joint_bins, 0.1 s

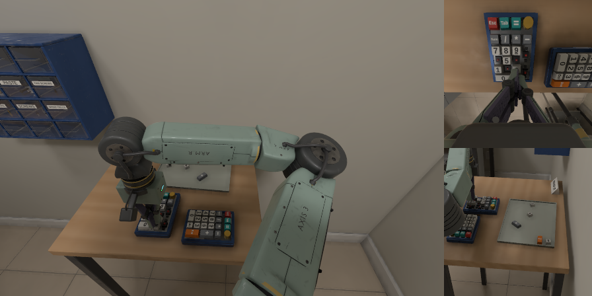R joints 43 98 -71 132 -72 98 -80, 530 138 62, 0 0 -100, -15 -99 0, 0. Torso joints 568. Base. Camera 242 -8 510, 78 -8 -62, -10 -100 0

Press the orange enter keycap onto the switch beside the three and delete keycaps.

137 134 124 121 129 123 112 85 128 128 128 128
